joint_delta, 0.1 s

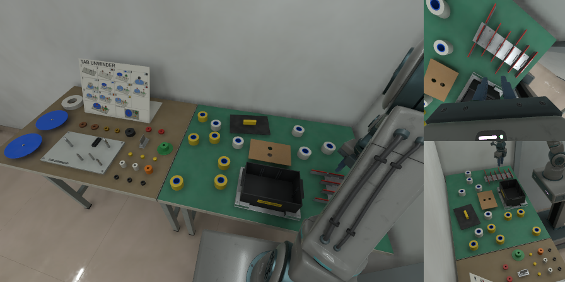R joints 18 22 -18 119 10 41 13, 417 -234 988, 0 0 -100, -82 -57 0, 29. Torso joints 563. Base. Camera -1 163 1571, 64 11 -76, 17 -99 0

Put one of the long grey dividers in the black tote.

R526555480501554453564500 B500500500
